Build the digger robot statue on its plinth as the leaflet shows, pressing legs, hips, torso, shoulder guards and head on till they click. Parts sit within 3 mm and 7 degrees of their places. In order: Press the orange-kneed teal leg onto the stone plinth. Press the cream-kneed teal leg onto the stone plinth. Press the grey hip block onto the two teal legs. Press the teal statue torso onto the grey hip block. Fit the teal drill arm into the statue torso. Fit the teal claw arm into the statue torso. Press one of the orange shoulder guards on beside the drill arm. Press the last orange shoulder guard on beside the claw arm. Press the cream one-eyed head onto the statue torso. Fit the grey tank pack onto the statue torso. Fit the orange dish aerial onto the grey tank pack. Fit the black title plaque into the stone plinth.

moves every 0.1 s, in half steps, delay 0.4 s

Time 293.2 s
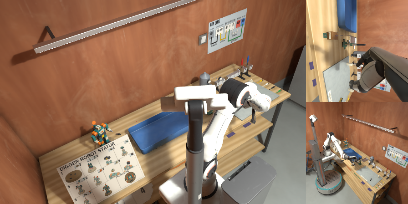C541 R621767535539568562415500553040t521524677i521609678m509562606r486557593l470555585e567652430

R494498500
R494498498
hold
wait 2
B500495500
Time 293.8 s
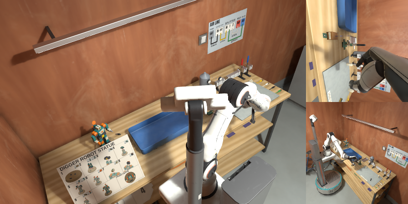C541 R620767536539568562415500553040t521524677i521609678m509562606r486557593l470555585e567652430

B499484500
B499470500
B499458500
B498448499
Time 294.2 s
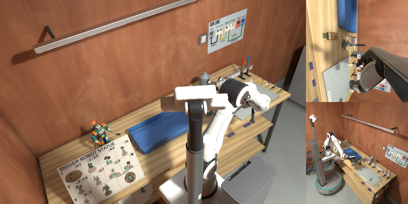C541 R620767536539568562415501553040t521524677i521609678m509562606r486557593l470555585e567652429

B498442499
R500500500 B498439500
B498441500
B498446500
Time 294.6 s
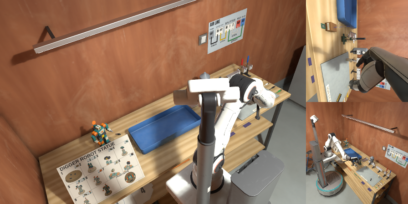C541 R632767544540568562415501553040t521524677i521609678m509562606r486557593l470555585e576652436

B498454499
B499464499
B499478500
B500491500
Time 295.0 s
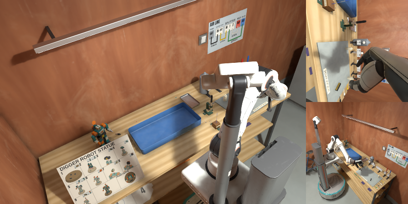C541 R654768558539568562415500553040t521524677i521609678m509562606r486557593l470555585e598652450

hold
hold
hold
hold
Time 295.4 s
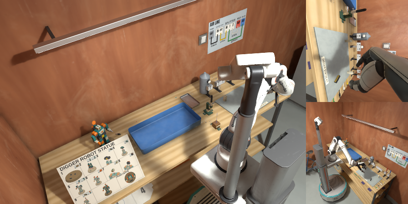C541 R666767565539568562415500553040t521524677i521609678m509562606r486557593l470555585e611652459

hold
hold
E503501
E520504
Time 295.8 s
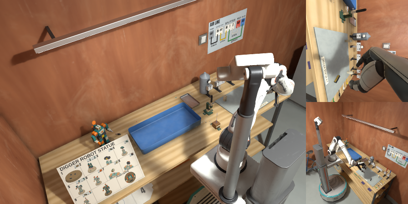C541 R665767565539568562415500553040t521524677i521609678m509562606r486557593l470555585e612652459

E547510
E570514
E574515
E554511
hold
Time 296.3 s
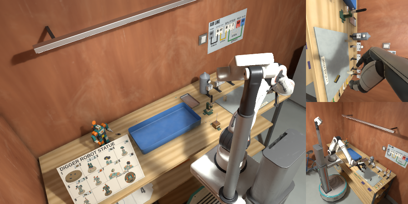C541 R665767565539568562415500553040t521524677i521609678m509562606r486557593l470555585e612652459

hold
hold
hold
hold
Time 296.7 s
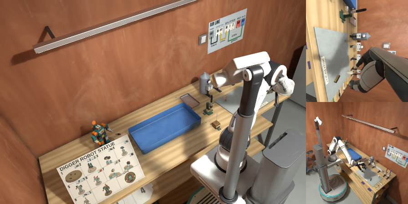C541 R665767565539568562415500553040t521524677i521609678m509562606r486557593l470555585e612652459

hold
R503490505
R508482515
R519482533
R531494549
R543512565
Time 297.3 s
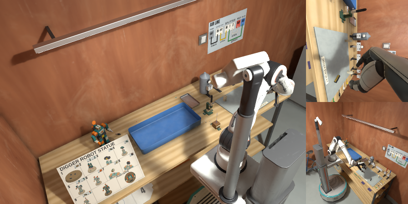C541 R665767565539568562415501553040t521524677i521609678m509562606r486557593l470555585e612652459

R547532572
R545560572502500501500
R540580562
R529588544
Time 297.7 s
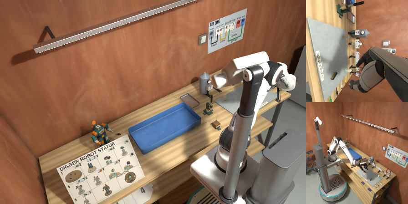C541 R672765574539568562415501553040t521524677i521609678m509562606r486557593l470555585e614654462

R519588528
R509576513
R503560505
R500540500
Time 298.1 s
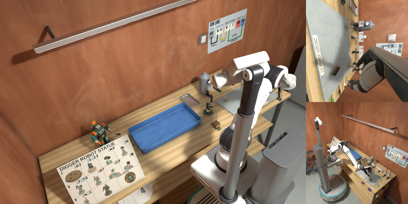C541 R682779589538569561415500553040t521524677i521609678m509562606r486557593l470555585e625670475

R496526499
R498510499
hold
R499498498
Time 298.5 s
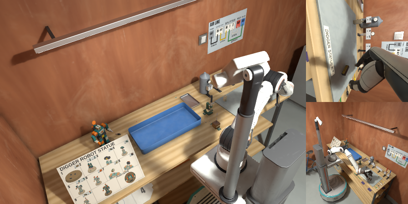C541 R684795592539569562415500553040t521524677i521609678m509562606r486557593l470555585e631682481

hold
hold
hold
hold
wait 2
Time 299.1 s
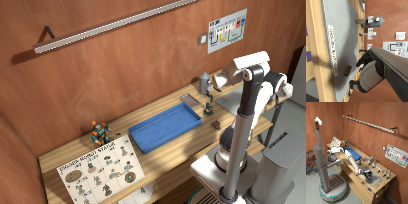C541 R684797592539568562415500553040t521524677i521609678m509562606r486557593l470555585e631684482

R497508503
R494518505500498500500
R494524505
R497524503500498500500
R498524501
R498520499t500504500i500497500
R498512499t500506500i500495500
R500506500t500506500i500495500
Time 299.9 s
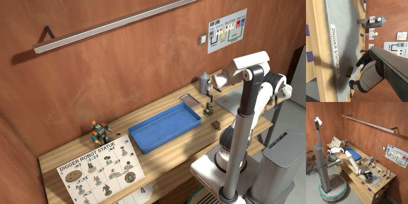C541 R683801593538568562415500553040t521524677i521609678m509562606r486557593l470555585e632687483

R501502498t500505500i500495500
R499502498t501505500i500495500
Rt501505500i500495500
Rt501505500i500495500
